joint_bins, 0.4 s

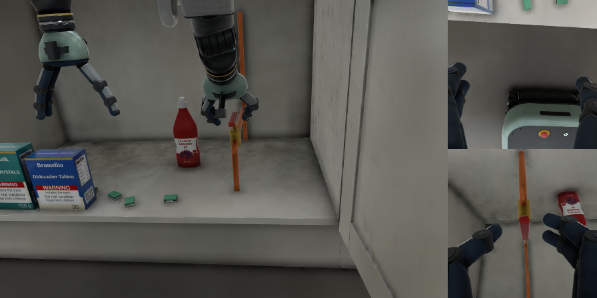R joints -5 55 211 -14 -15 -72, 719 -123 394, 64 0 -77, 0 100 0, 49, tips 0 -33 145, 12 33 147, -12 33 147. L joints -1 65 161 0 -65 91, 577 165 459, 0 0 -100, 0 -100 0, 126, tips 0 75 145, 12 -74 147, -12 -74 147. Torso joints 437. Camera -21 -210 611, 92 14 -37, 12 -99 -7

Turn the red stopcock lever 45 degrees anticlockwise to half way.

133 125 148 138 131 115 100 128 128 128 128 128 128 128 128 128 128 128 128 128 128 128 255 128 128 128 128 128 128 128 128 128 128
